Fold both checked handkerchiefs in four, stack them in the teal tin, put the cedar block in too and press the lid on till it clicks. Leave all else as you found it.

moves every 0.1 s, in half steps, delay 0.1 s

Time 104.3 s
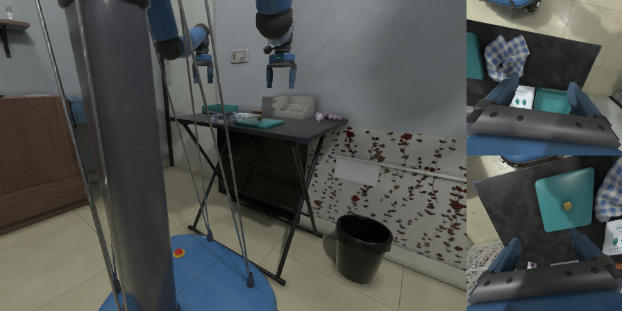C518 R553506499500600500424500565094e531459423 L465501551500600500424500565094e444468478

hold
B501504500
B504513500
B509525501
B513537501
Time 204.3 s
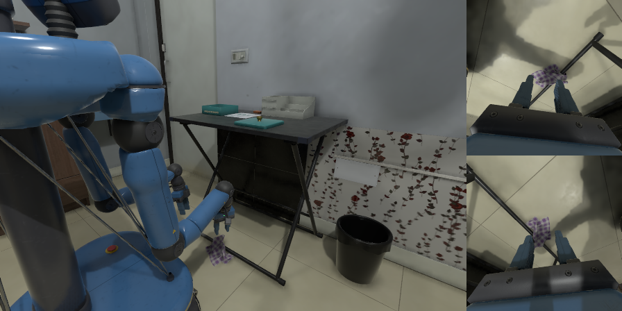C518 R490665468492598516410500457042e453618391 L439665509517598496525500597041e372618458

R500538500e500540500 L500538500e500540500
R498542499e500540500 L498542499e498540499
R498540499e500540500 L498540499e500540500
R500538500e500540500 L500538500e500540500
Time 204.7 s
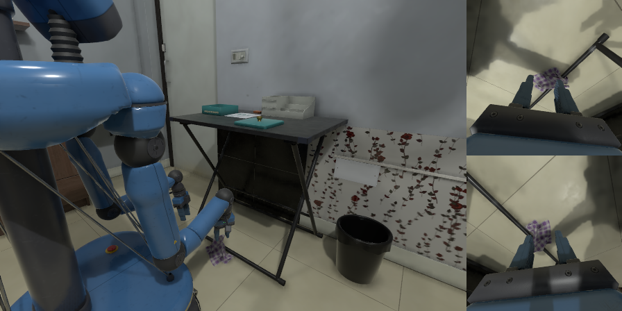C518 R489673468492598516410500457042e453627391 L439673509517598496525500597041e372627458

R500538500e500540500 L502538501e500540500
R500540500e500540500 L500538500e500540500
R500540500e500540500 L500540500e500540500
R500538500e500540500 L500540500e500540500
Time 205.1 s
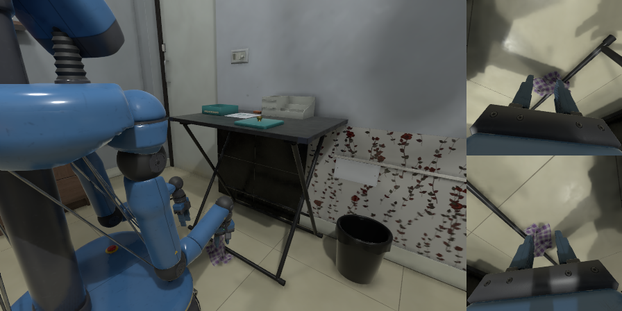C518 R489682468492598516410500457042e453636391 L439682509517598496525500597041e372636458

R500534500e500540500 L500534500e500540500
R500526500e501538502 L500524500e502538501
R500518500e501526502 L500518500e502528501
R500510500e500514500 L500510500e500514500
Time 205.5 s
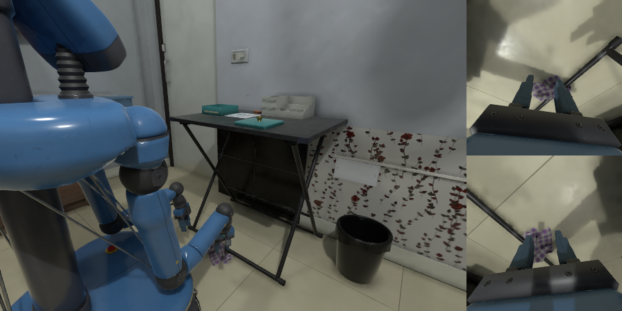C518 R489690468492598516410500457042e453646391 L439690509517599496525500597041e372646458

L500504500
hold
hold
R502502501 L502502499
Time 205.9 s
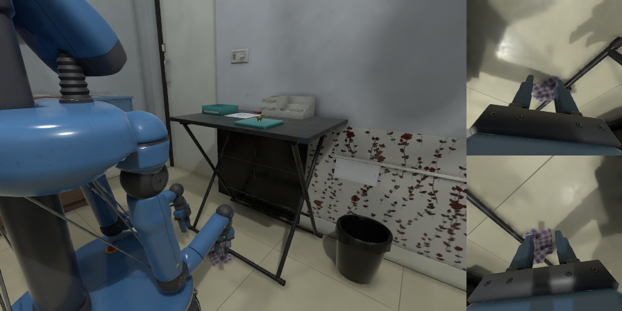C518 R489691468492598516410500457042e453647391 L439691509517598496525500597041e372647458

R508506502500498500500 L511506499500496500500
R517510507500496500500 L523512500501488502500
R532520513502494501500 L544522504501478504500
R546528520504492501500 L565530506500470506500
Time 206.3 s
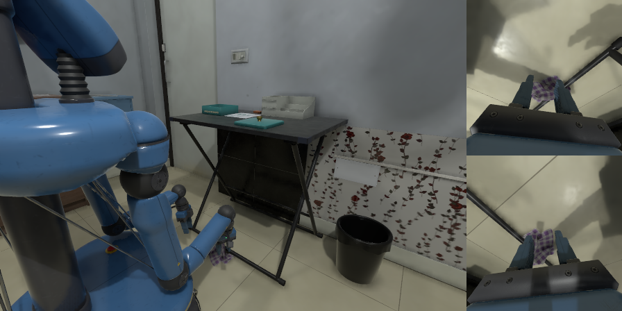C518 R493693470492598516411500455042e455646394 L445694510515599497516500599041e376646460

R554532522504490501500 L574536505500466508500
R554534522502488501500 L575538499500462508500
R545536517502488501500 L567542484500460508500
R533538514504488501500 L557544467500460508500
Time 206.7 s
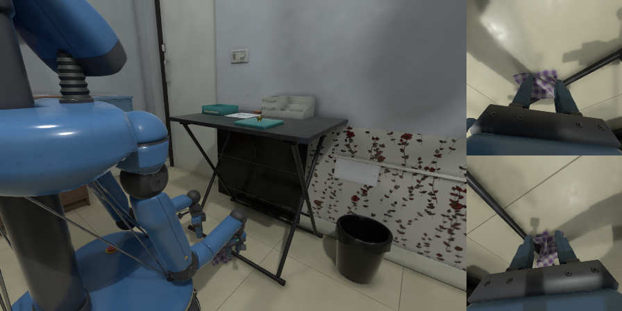C518 R505701474489598517415500447042e462644401 L461703509508600500487501599041e389643465

R524538511506486502500 L552548457500460506500
R517540507504484501500 L549548452498460506497
R515538506503484503500 L543548450498462506500
R513534506503484503500 L539544453496466505500
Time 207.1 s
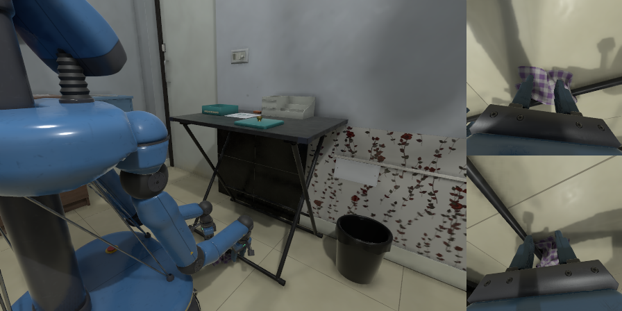C518 R509710476484597518422499437042e467642405 L472714498502600502458499591041e399639465

R510526503504488501500 L528532467497476503500
R506516502502494501500 L518518480498484501500
L509508490
L503502497500498500500
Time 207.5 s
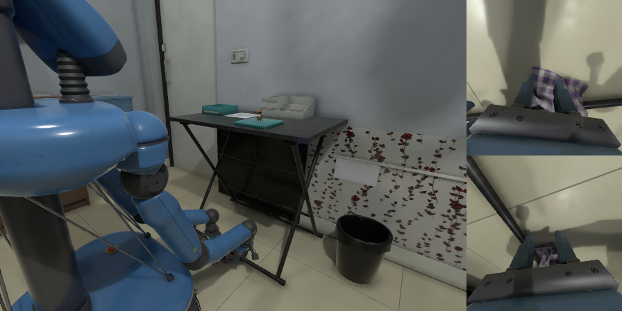C518 R510714477482597519426500433042e469641407 L476719493500600500447500584038e405636466

R500500500
hold
hold
hold
L494520498500496500500
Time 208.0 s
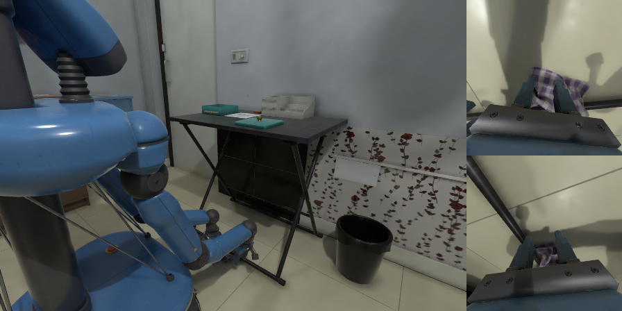C518 R510714477483597519426500433042e469641407 L477719493500600500446500584038e405636465

L490542497500494500500
L493548496500496500500
L498542499500498500500
L500530500
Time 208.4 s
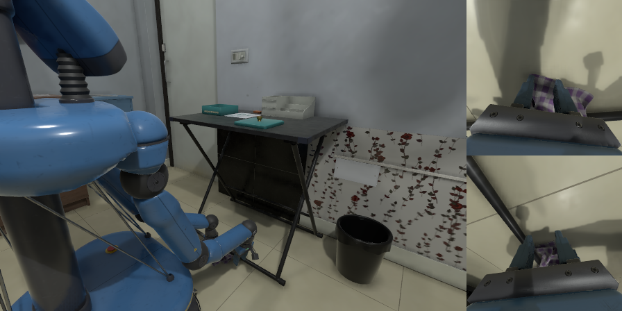C518 R510714477483597519426500433042e469641407 L475727492500600500444500583038e407635466

L500520500
hold
L500504500500500500497
L498504499500500500492
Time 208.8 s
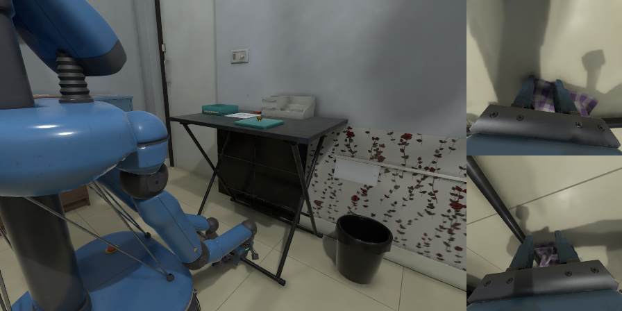C518 R510714477483597519426500433042e469641407 L475730492500600500444500583038e410633467

L500504500
hold
hold
L498504499500500500490
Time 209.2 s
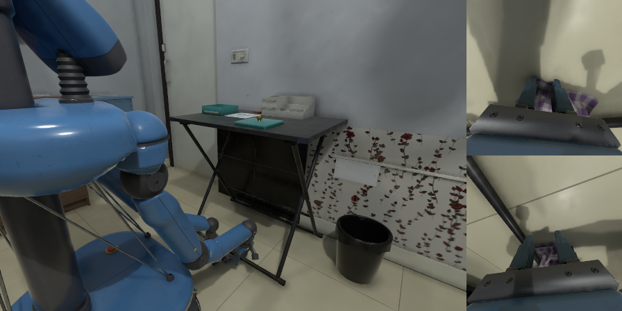C518 R510714477483597519426500433042e469641407 L476730493500600500444500583031e410633467

L500504500
hold
hold
L498504499500500500490
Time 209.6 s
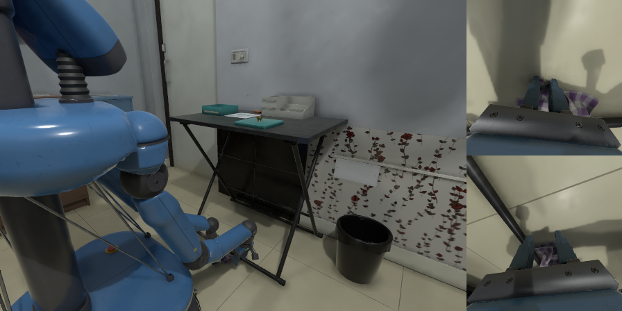C518 R510714477483597519426500433042e469641407 L476730493500600500444500583021e411632468

L500504500
L500504500499500502497
hold
L498504501500500500500
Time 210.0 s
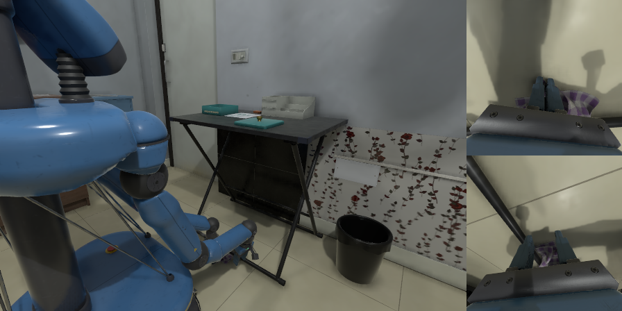C518 R510714477483597519426500433042e469641407 L476730493500600500444500583008e412632468

L498504501500500500495
hold
L500504500
hold
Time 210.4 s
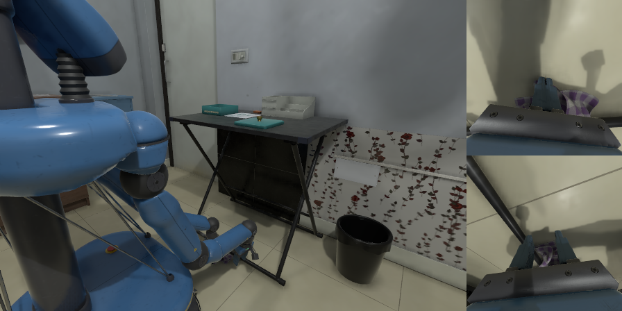C518 R510714477483597519426500433042e469641407 L476730493500600500444500583002e412632468

hold
hold
hold
L498502499
L496492505500506500500
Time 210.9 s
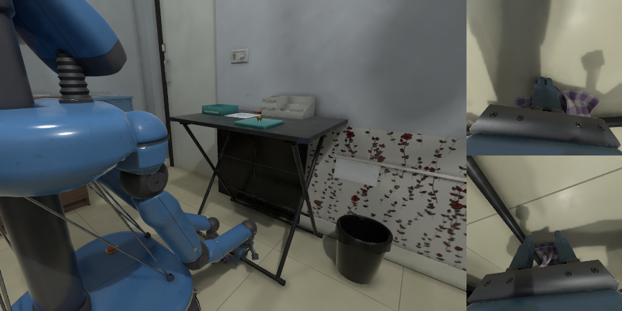C518 R510714477483597519426500433042e469641407 L476730493500600500443500583002e412632468

R499500502 L495476511500514500500
R497498503 L488456521500524500500
R494498505499498498503 L479444529500536500500
R491496508497498497500 L471446537500548500500
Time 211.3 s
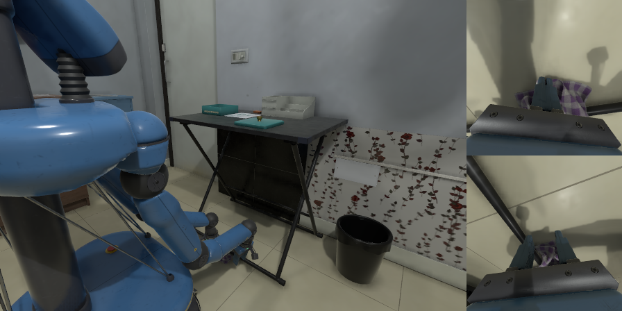C518 R510714477483597518426500432042e469641407 L473722497500600500460500591002e404636467

R486492513495496496507 L464454544500556500500
R480490517495494494500 L460460547500562500500
R477488521494494492505 L455466547500562500500
R477488522493494494500 L455470547499560502500
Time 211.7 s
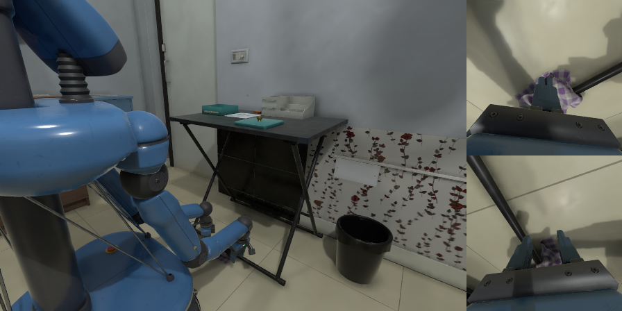C518 R506712481487598514429500430054e467640409 L465713508501600500504500600002e396640468

R479488521493496494500 L461472543499556502500
R485492515495496494500 L470480531500542500500
R491496510 L482488518500526500500
R494498505498500499500 L493494509502512501500
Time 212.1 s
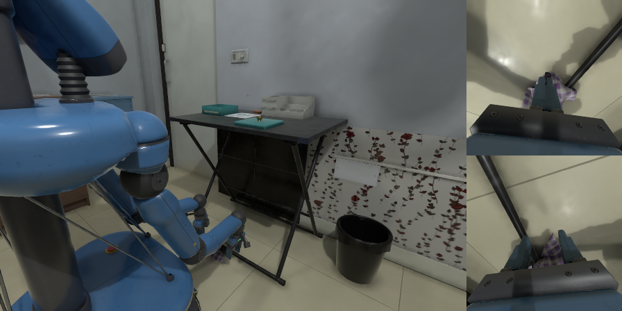C518 R503710484490599510431500428054e466640411 L458708514500600500534500594002e393641469

R498500499
hold
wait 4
R501500498
L501498498
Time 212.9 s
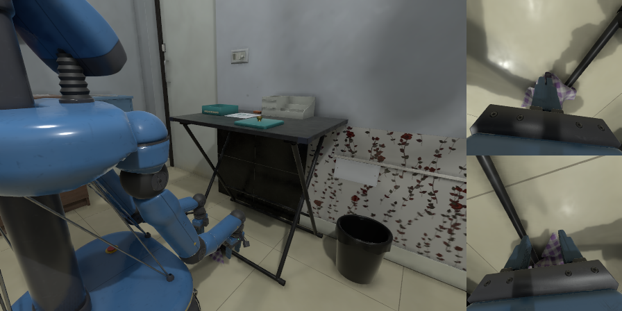C518 R502711484490599509431500428054e466640412 L458708515500600500537500593002e392641469

hold
L500500500
hold
R495504503499498498497
R486514506497496497500
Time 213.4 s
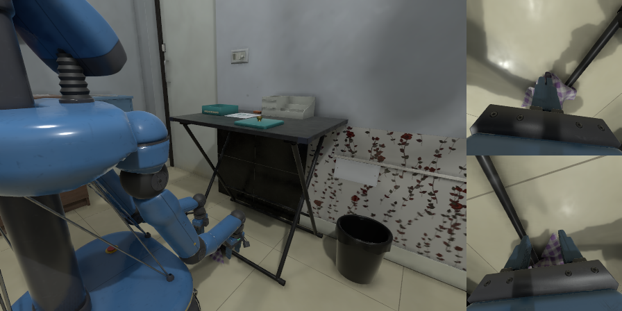C518 R502711484490599509431500428054e466640412 L458708515500600500537500593002e392641469

R468528516493494494500
R446544528489490487500
R446550528490488485500
R466548517494492492486
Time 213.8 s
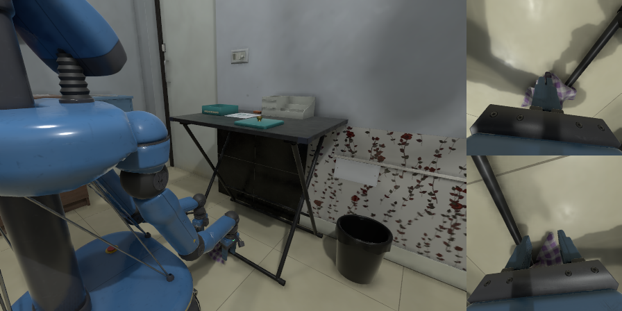C518 R495717488496600503435500424051e464639416 L458708515500600500537500593002e392641469

R483544508497496497500
R495538503
R499528502
R500518500
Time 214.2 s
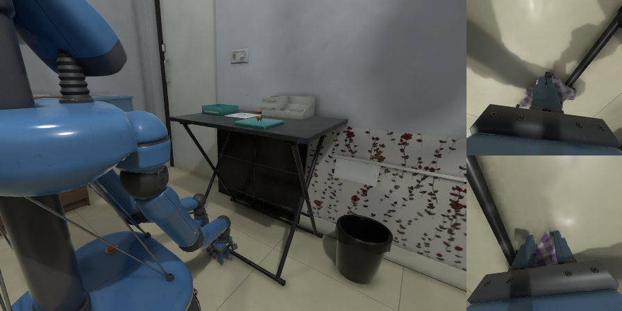C518 R490728490500600500438500422037e464635424 L458708515500600500537500593002e392641469

R500510500
hold
R500500500
R500500500500500500495
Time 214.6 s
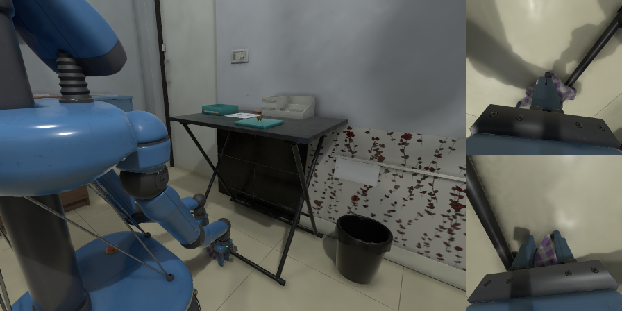C518 R490730490500600500438500422037e464634424 L458708515500600500537500593002e392641469

hold
R499498502
R499498502
hold
R500500500500500500489
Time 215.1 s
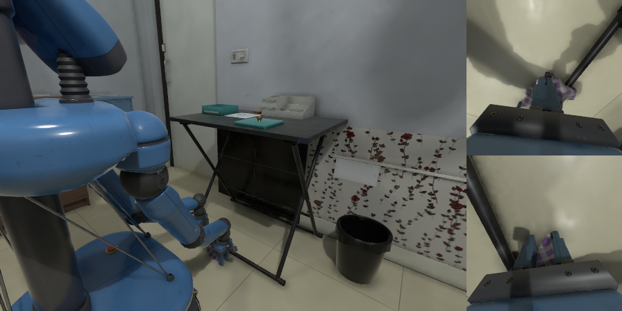C518 R490730490500600500438500422032e464634425 L458708515500600500537500593002e392641469

hold
R498500501
hold
hold
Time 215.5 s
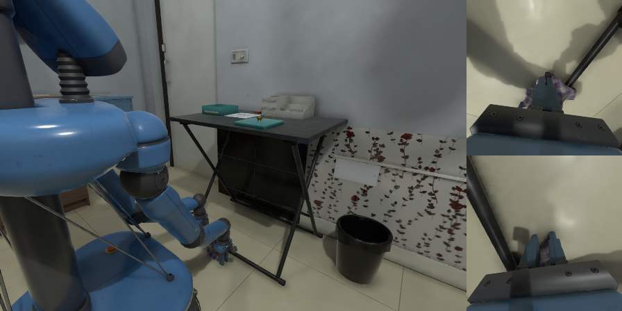C518 R490730491500600500438500422021e464634425 L458708515500600500537500593002e392641469

R500498500500500500490
hold
hold
R500500500
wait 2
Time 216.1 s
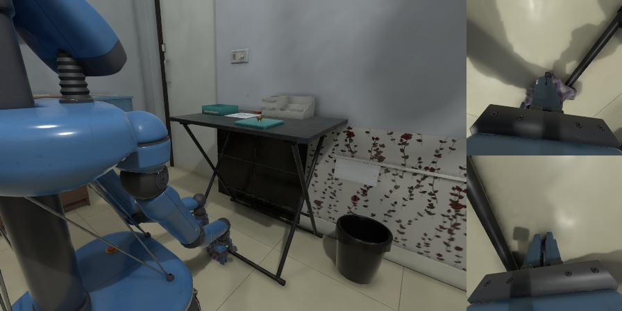C518 R490730491500600500438500422011e464634425 L458708515500600500537500593002e392641469

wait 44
R500500500500500500495
R499500502500500500495
R499498502501500498495
hold
hold
R500500500499500502495
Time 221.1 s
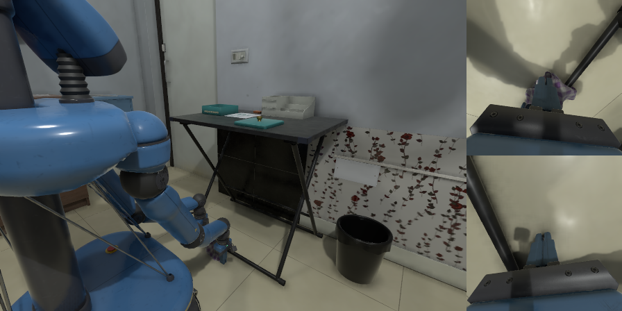C518 R490730491501600500438500422003e464634425 L458708515500600500537500593002e392641469

hold
R500500500
hold
hold
R501486498 L498494499500502500500
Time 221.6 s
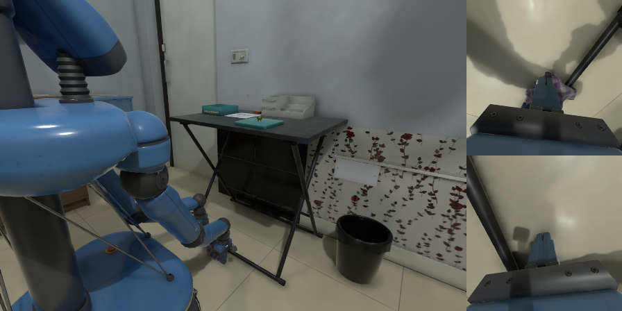C518 R490730491500600500438500422002e464634425 L458708515500600500537500593002e392641469

R499470498 L496486499500504500500
R497446497 L491474502500506500500
R497422497 L487464502500508500500
R495410494 L485456502500510500500
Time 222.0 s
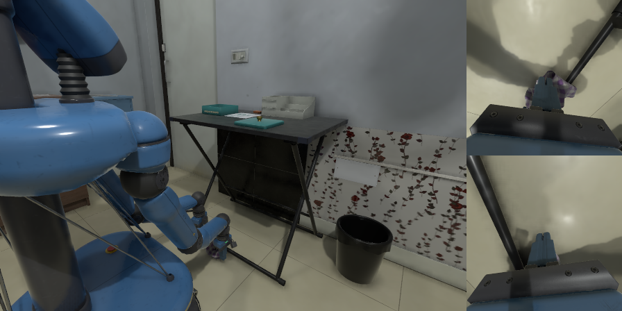C518 R489718490500600500438500422002e461638418 L456703515500600500541500591002e391641469

R493408494 L482452503499512502500
R491410493 L478452504499512502500
R490410493500502500500 L476450504500510500500
R484414491 L472446502500510500500
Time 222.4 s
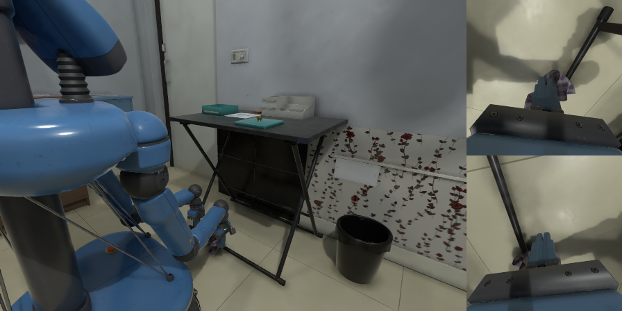C518 R488701489500600500438500422002e460640415 L452693516500600500548500588002e389642468

R479416492 L470444502500512500500
R474418490500500500500 L466444503501512498500
R469418491504502499500 L466442503506510495500
R469420491514502496500 L466442503512510489500
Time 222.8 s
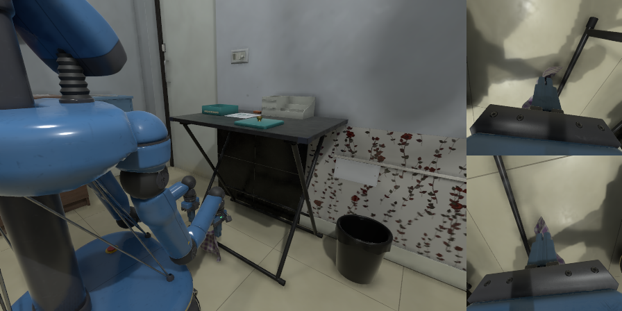C518 R483682487501600502437502422002e458641413 L445681516502600501555498583002e385643467

R467422491523500492500 L464442502515510484500
R469424491527500493500 L464444502517510484500
R473430492526500495500 L468448503517510486500
R479448494520500497500 L477462502513508491500
